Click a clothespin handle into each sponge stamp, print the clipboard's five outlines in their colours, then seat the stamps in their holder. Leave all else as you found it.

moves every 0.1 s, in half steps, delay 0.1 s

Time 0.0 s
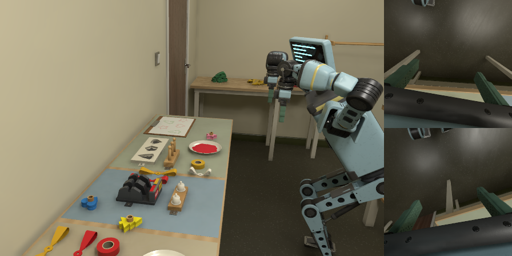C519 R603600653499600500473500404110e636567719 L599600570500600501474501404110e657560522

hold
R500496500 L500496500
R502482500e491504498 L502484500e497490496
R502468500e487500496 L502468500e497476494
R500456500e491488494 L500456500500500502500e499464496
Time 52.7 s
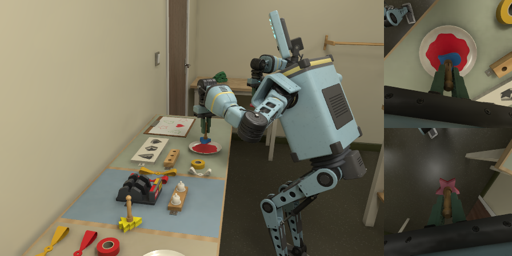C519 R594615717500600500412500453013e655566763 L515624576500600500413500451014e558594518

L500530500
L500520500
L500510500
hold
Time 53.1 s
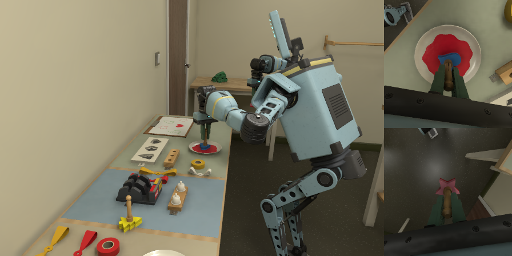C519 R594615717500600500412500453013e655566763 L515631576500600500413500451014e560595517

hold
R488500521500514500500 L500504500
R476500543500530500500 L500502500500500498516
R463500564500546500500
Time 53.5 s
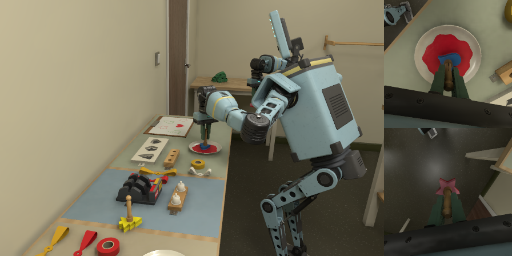C519 R593615719500600500410500456013e655566764 L515631576500600500413500451014e560595517

R454500580500558500500 L498498500
R451500587500562500500 L498474500
R454498582500560502500 L496448501500504500500
R461498564502548502500 L476428511500518500500
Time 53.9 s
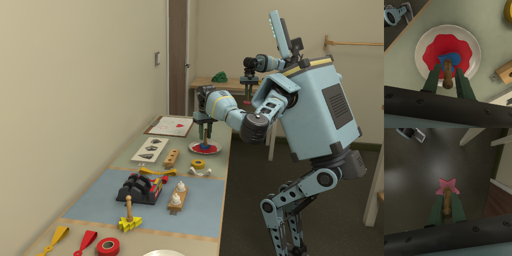C519 R584615735501600499400501495013e655568764 L515629576500600500413500451030e559594517

R474500546502532502500e487494494 L449422522500534500500
R486502523502516500500e495494497 L422446531500552500500
R495498507500506500500e498496498 L404476539500566500500
L394496543500572500500
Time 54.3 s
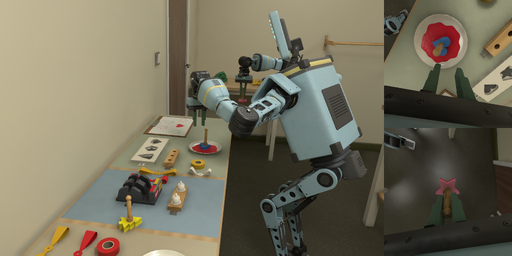C519 R578615745500600500402500521013e653567763 L504615580500600500404500474030e548589524

L390502543500576500500
L390502543500576500500
L394502543500574500500
L396502542502572502500e446466579
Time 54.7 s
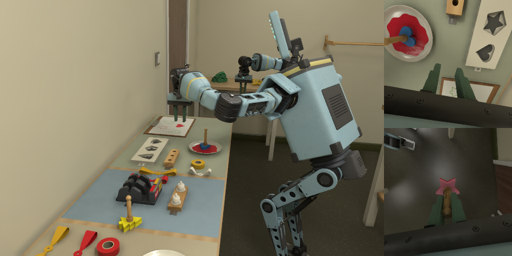C519 R578615745500600500402500522013e652567763 L481614589501600500404501528030e533579537

L404504539502566502500e451480583
L420504531500554502500e461484575
R500502500 L445504523500538502500
L471502510500520502500
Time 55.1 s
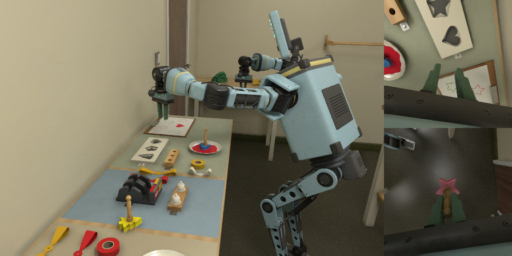C519 R578615745500600500402500522013e652567763 L461614597501600500428501570030e523573555

hold
hold
hold
hold
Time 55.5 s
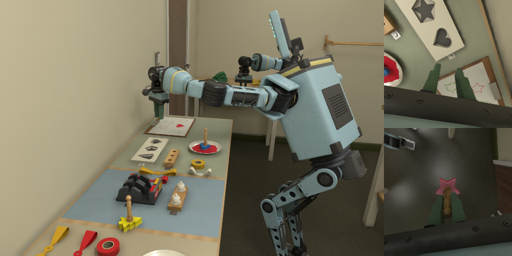C519 R578615745500600500402500522013e652567763 L457614598500600500435500576030e521572558

hold
B500501501
B501504504
B502508509
B504512515
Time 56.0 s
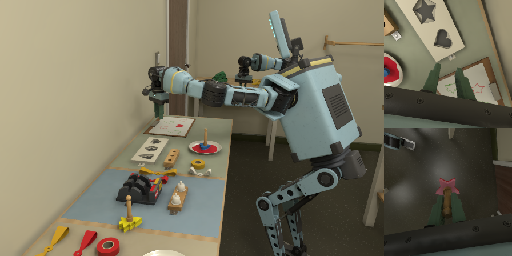C519 R577615745500600500402500521013e651567762 L457614597500600500434500575030e521572557

B505516520
B506521524
B507524527
L498502498 B507527531
